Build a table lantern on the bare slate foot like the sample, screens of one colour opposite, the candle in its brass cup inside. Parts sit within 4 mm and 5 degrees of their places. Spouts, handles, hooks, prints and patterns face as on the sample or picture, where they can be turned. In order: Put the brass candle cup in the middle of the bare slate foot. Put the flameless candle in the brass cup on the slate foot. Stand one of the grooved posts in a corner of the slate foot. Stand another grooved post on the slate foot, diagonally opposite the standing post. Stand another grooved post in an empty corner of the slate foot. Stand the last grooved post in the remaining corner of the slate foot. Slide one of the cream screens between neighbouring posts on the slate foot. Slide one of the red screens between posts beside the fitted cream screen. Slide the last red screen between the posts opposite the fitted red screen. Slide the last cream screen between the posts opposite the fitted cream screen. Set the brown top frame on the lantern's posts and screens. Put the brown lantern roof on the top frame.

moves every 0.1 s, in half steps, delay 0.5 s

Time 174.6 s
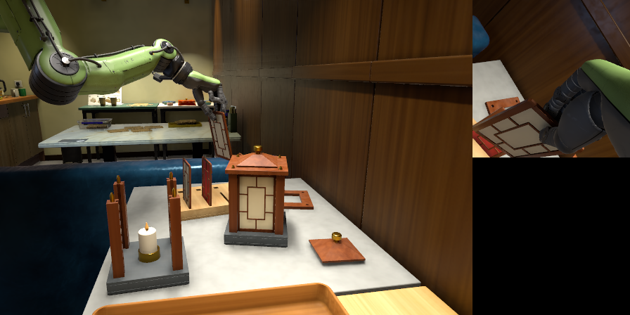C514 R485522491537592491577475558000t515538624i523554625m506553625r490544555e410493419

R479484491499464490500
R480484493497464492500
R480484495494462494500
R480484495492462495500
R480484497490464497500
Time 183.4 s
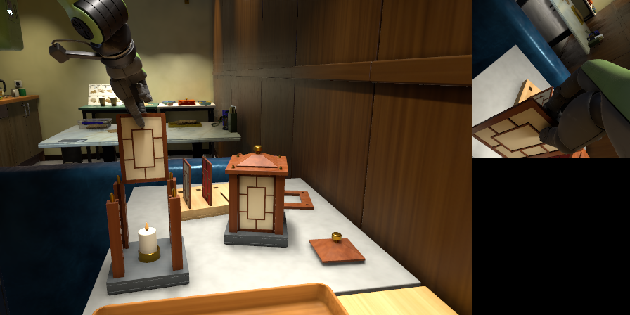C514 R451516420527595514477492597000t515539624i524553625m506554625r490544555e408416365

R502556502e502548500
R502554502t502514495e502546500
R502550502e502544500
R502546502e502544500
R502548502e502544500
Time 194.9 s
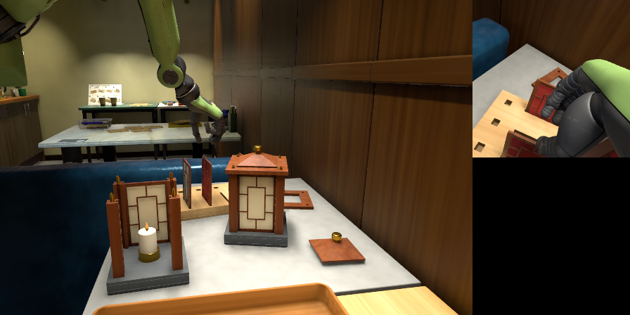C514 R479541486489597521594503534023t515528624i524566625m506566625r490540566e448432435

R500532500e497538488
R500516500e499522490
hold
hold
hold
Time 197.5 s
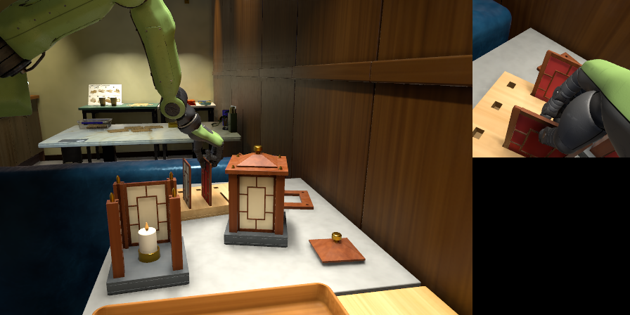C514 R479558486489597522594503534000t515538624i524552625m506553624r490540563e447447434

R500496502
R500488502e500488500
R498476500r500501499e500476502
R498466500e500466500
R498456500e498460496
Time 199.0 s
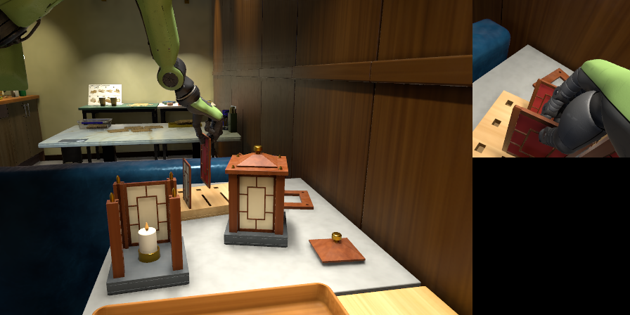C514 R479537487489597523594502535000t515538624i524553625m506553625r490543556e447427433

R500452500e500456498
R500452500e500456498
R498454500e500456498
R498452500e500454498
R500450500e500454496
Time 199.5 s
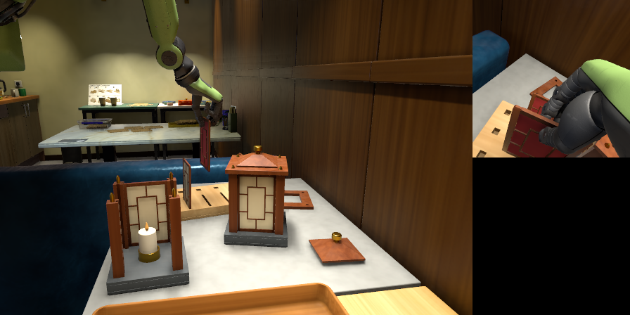C514 R479525487489597523594502535000t515538624i524553625m506553625r490543556e447415433

R500454500e500456500
R500456500e500456502
R500460500e502458504
R500466500e501462508
R498478500e502474506
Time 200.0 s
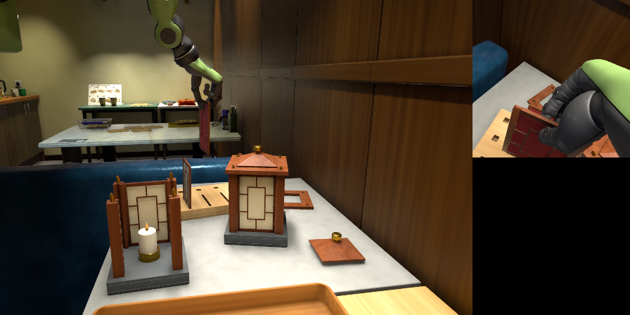C514 R479512487489597523594502535000t515538624i524553625m506553625r490543556e447402433

R500488502e500488502
hold
hold
R500500500
hold
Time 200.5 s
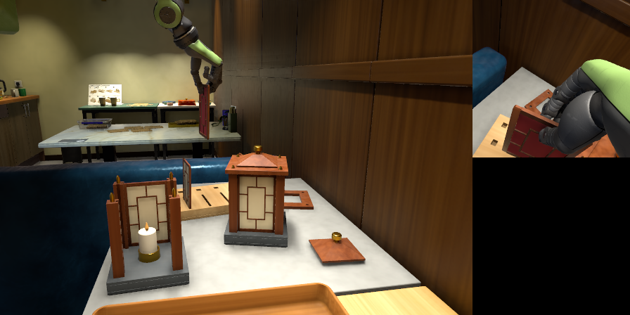C514 R479503486489597521594503534000t515538624i524553625m506553625r490543556e447392434

Rt501516494i498491497
B500500496
B500500486
B500500472
B500500458
R500500496 B500500447
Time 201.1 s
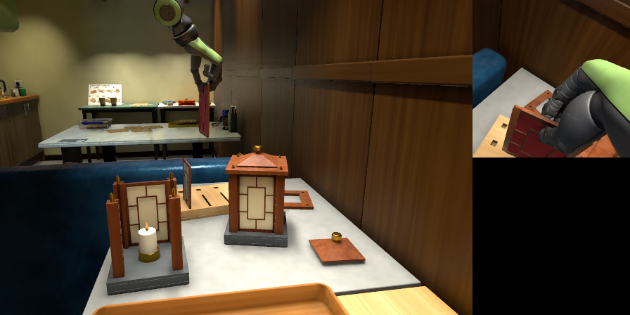C514 R479502486489597522594503534000t515538624i524553625m506553625r490543556e447392434

B500500438
R498498496 B500500431
B500500425
R498498500500502500500 B500500423
B500500424
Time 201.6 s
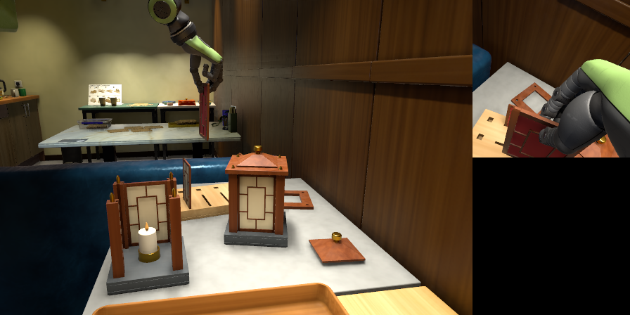C514 R480503469491597523597503523000t515537624i525552625m506553625r490543556e443392421

B500500426
R500500502 B500500430
B500500438
B500500447
B500500458
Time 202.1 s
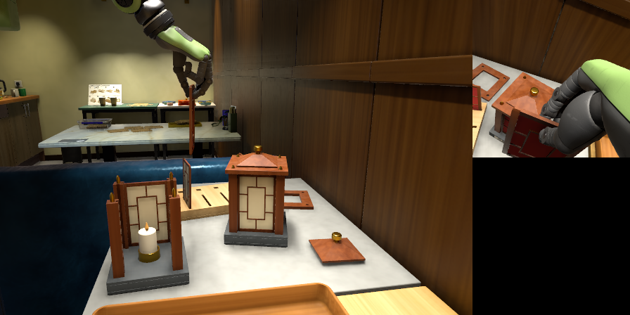C514 R475502428498597525600503496000t515537624i525552625m506553625r490543556e426392391

B500500470
R502500504 B500500484
R504500506
hold
R502500502
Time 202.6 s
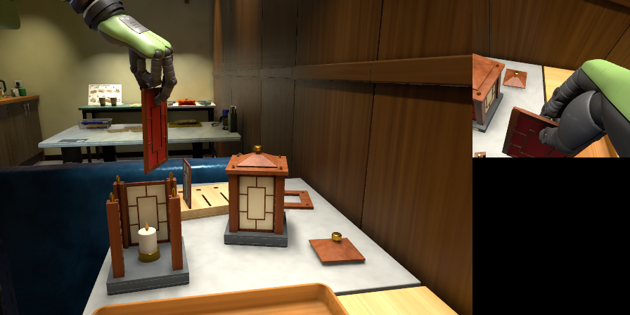C514 R463503396504597524597503474000t515537624i525552625m506553625r490543556e408392372

hold
hold
R492498503500494500500
R483496509498488502500t502516494i497491496m500493497
R473494516498480502500
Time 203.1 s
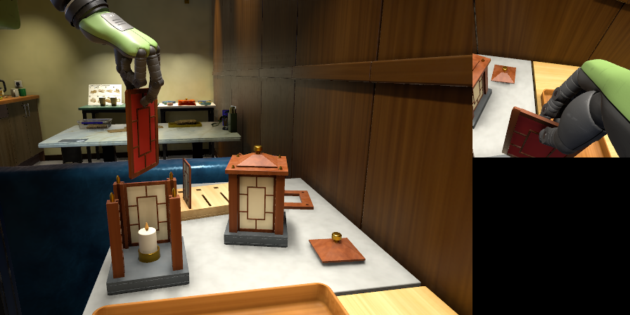C514 R462503393504597524596503471000t515537624i525552625m506553625r490543556e406392370

R465492518498476502500
R459492519500470502500
R454492523500466500500
R454492523500464498500
R458494523502466496500
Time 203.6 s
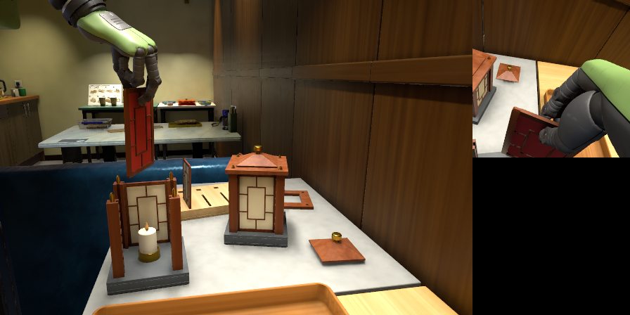C514 R458502395501597523598504479000t515537624i524552625m506553625r490543556e403391368

R464496522502472496500
R471498518502478496500
R481498513502484496500
R487498509502488498500
hold
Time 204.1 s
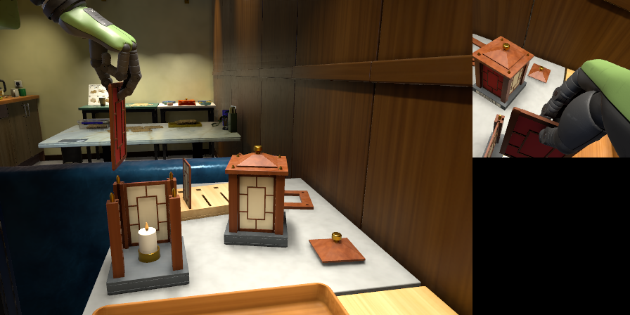C514 R447500401495597522600503509000t515537624i524552625m506553625r490543556e392394358

hold
hold
R500504500
R500516500e500518500
R500532500e500532500
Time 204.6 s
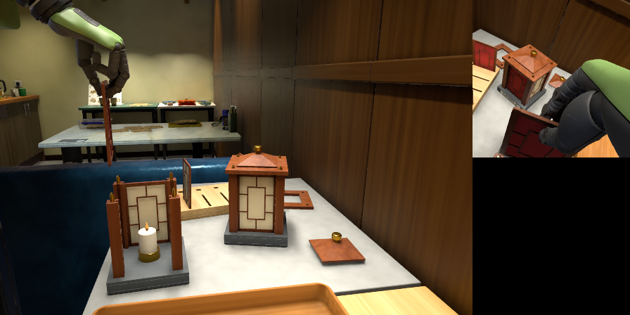C514 R442500404495597523597500523000t515537624i524552625m506553625r490543556e387397353

R502538500e500538500
R502528502e500530500
R502512502
hold
hold
R498500500500500498500
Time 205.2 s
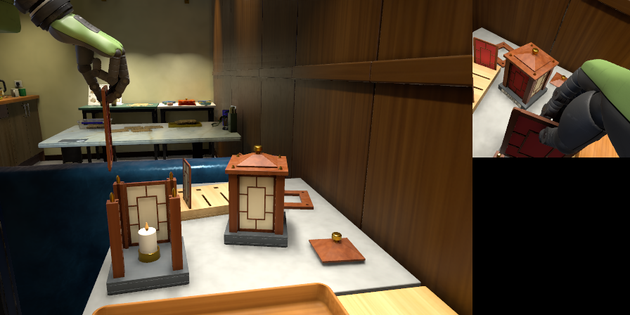C514 R441504404495597523597500523000t515537624i524552625m506553625r490543556e387403353

Rt503516494m499492496
hold
R500500500498504498500
R500500502496508498500
R500500502498510498500
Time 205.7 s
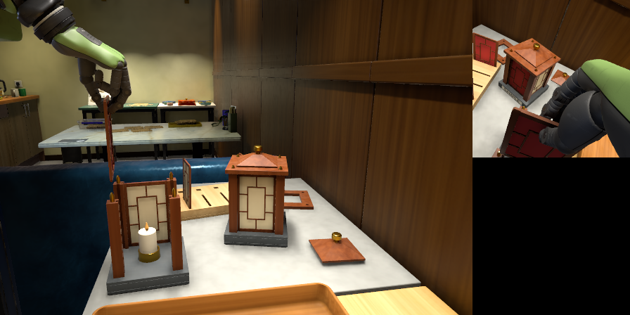C514 R442507404495597523597500523000t515537624i524552625m506553625r490543556e387405353

R500500500498508498500
hold
hold
hold
hold
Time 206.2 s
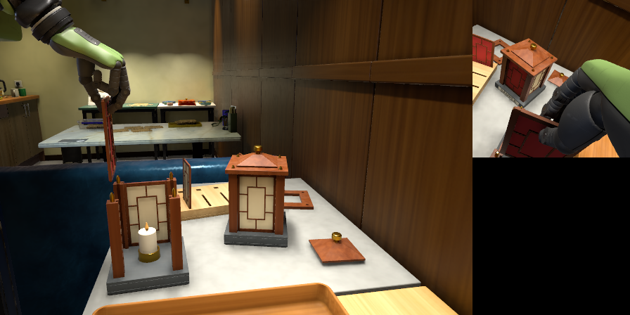C514 R442507404497598522598499519000t515537624i524552625m506553625r490543556e387405353

R500498502500498500500
R500498502502496500500
R500498502502496500500
hold
hold
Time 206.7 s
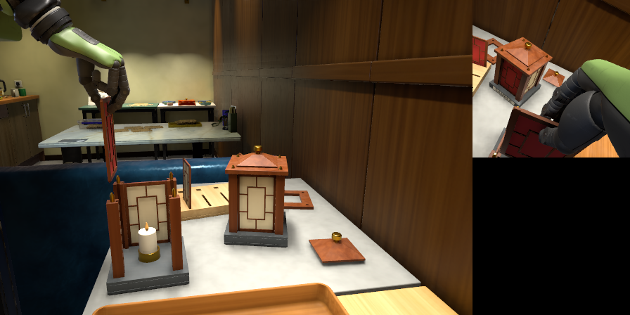C514 R442507403499598521599498516000t515537624i524552625m506553625r490543556e387405353

hold
R500510500e498512498
R500526500e498528498
R500540500e500538500
R502542500e500542502
R502532502e500532502
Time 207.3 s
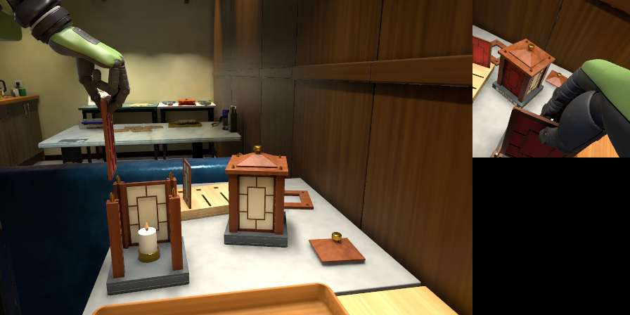C514 R442507404498597522598498519000t515537624i524552625m506553625r490543556e386405353

R502514502e500516500
R500502502
hold
hold
hold
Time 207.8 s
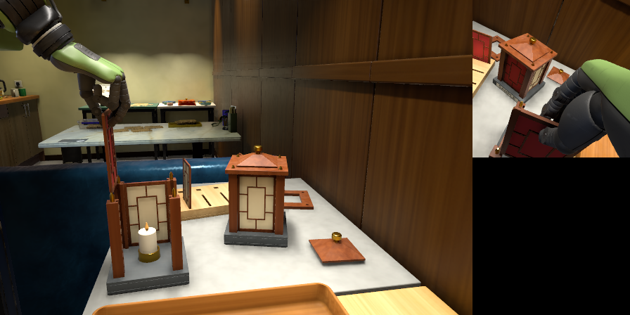C514 R442515403498597522598498518000t515537624i524552625m506553625r490543556e386414353

hold
R500508500e498510498
R500520502e498522498
R500534502e500536500
R500546500e502542500
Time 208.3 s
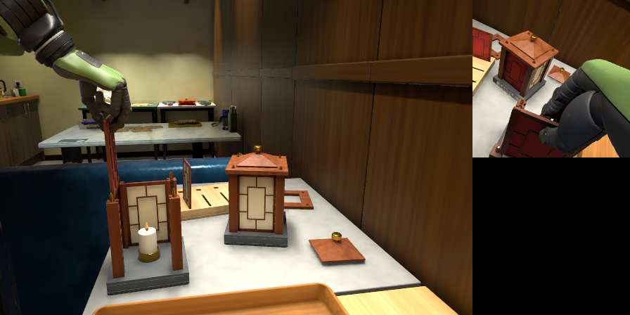C514 R442516404498597522598498519000t515537624i524552625m506553625r490543556e386414353

R502556500e504546502
R502554502e504546502
R502550504e502546500
R502548504e500546500
R502550502e500546500
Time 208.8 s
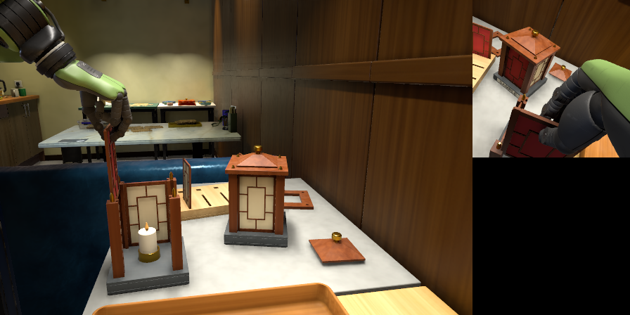C514 R442523404498597522598498519000t515537624i524552625m506553625r490543556e386421353

R502550502e500546500
R502548502e500544500
R502540504e498544498
R502528504e496534498
hold
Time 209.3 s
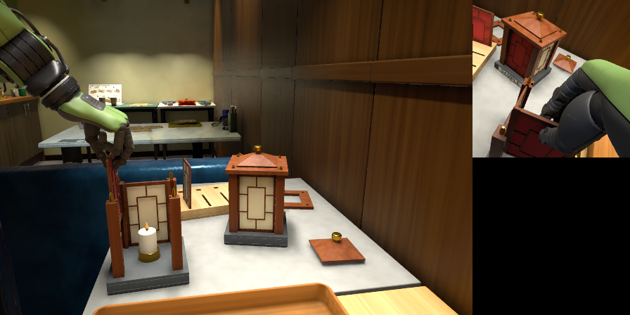C514 R441536403497598522598499518000t515537624i524552625m506553625r490543556e386434353

hold
hold
hold
hold
R500506500e500506500
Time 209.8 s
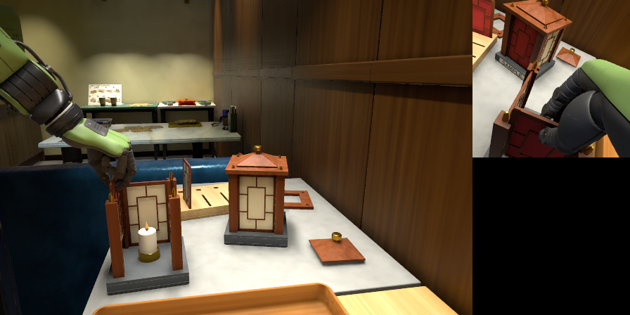C514 R442544404498597522598498518000t515537624i524552625m506553625r490543556e386443353

R500520500e500520500
R500534500e500536500
R502540500e500540500
R502536500e500536500
R500520502e500522500
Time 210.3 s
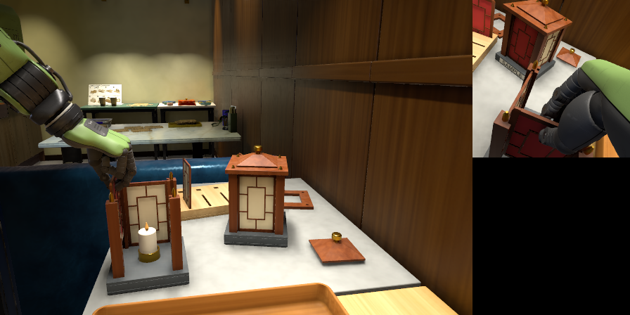C514 R442545404498597522598498519000t515537624i524552625m506553625r490543556e386443353

R500506502e498508500
hold
hold
hold
Rt501508497i499496498m500496498
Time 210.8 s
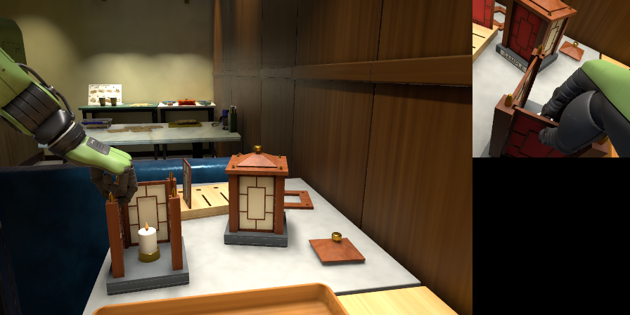C514 R442553404498597522598498518000t515537624i524551625m506553625r490543556e386452353

Rt500499500i500501500m500501500
Rt500498500i500502500m500502500
Rt500498500i500503500m500503500
Rt500497500i500504500m500504500
Rt500492500i500511500m500510500r500499503
Rt500493500i500511500m500510500r500498506
Rt500496500r500497507
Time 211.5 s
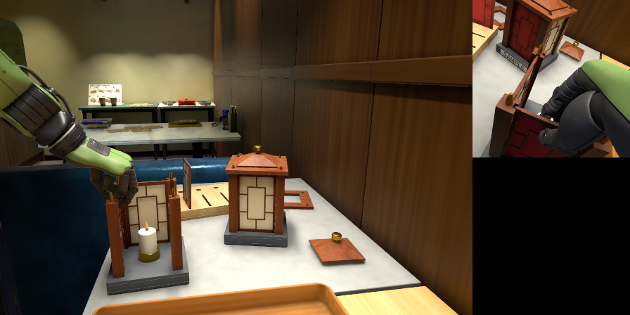C514 R442553404498597522598498519003t515535624i524553625m506554625r490543556e386452353

Rr500499506
Rr500500504
hold
hold
Rr500500501
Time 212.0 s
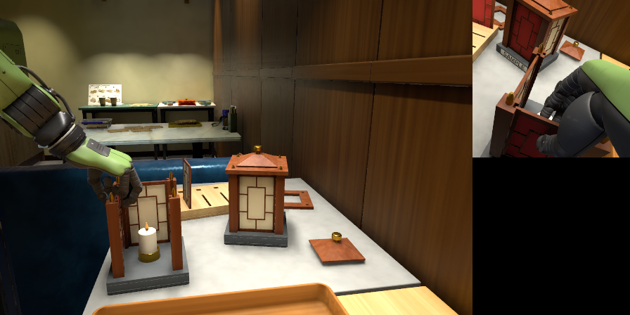C514 R442553404498597522598498519022t515528624i524565625m506565625r490541561e386452353

R500494500
R500480500e500482500
R500464500e498466498
R498452500e496458498
R498444500e496454498
R498444500e496454498
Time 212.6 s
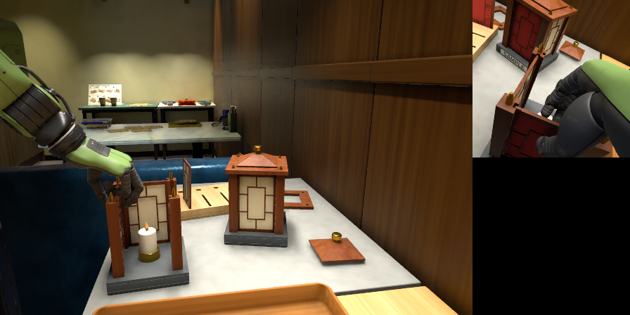C514 R442553404498597522598498518023t515528624i524566625m506566625r490541566e386451353

R498450498e498456498
R496462498e502458500
R496478498e502474500
hold
hold
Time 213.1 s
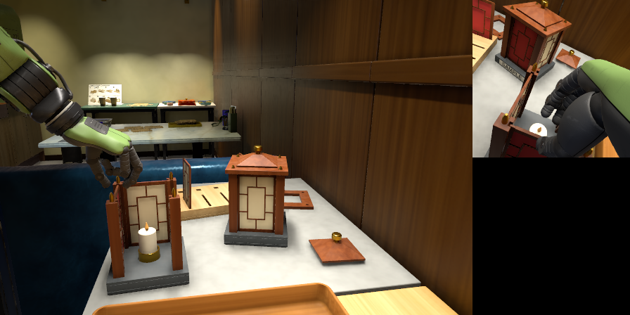C514 R442541404499597523598497519023t515528624i524566625m506566625r490541566e386440353

hold
hold
hold
B500500504
B500500512
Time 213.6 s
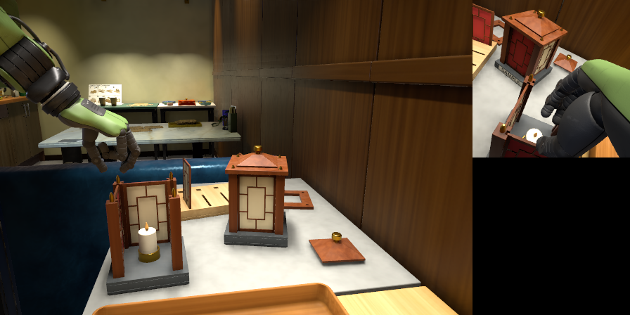C514 R442536404498597522598498518023t515528624i524566625m506566625r490541566e386434353

B500500525
B500500537
R502498502 B500500548
B500500557
R500498502 B500500565
B500500571
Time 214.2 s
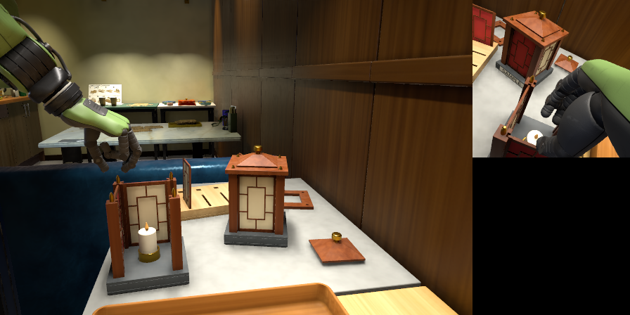C514 R443536406498597522598498521023t515528624i524566625m506566625r490541566e390434355

B500500575
B500500578
B500500579
B500500579
B500500576
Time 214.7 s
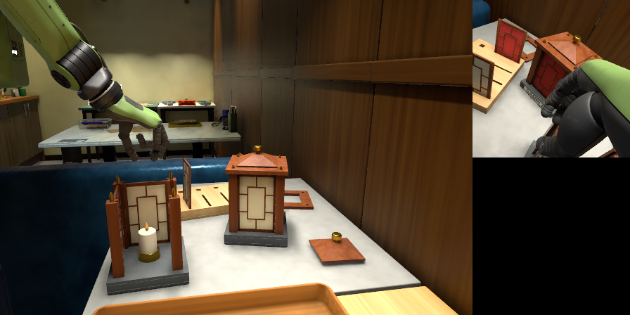C514 R453535430493597521592498540023t515528624i524566625m506566625r490541566e413434371

B500500571
B500500566
B500500557
B500500548
B500500537
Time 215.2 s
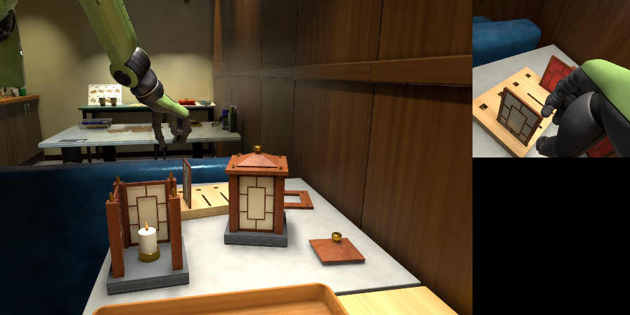C514 R458535468487597518576498565023t515528624i524566625m506566625r490541566e436434399

B500500527
R500500498 B500500515
hold
hold
hold
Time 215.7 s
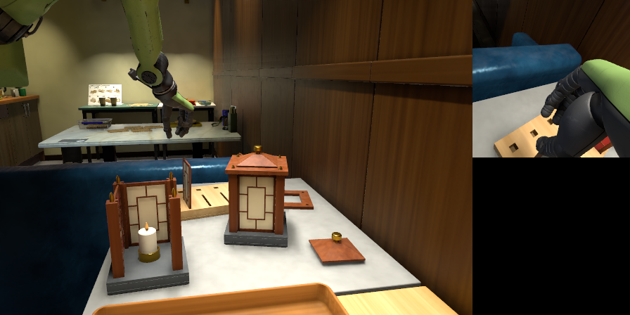C514 R454535496484597515561498579023t515528624i524566625m506566625r490541566e448434422

hold
hold
R516502501500506500500
R536502498500512502500
R556504498498518504500
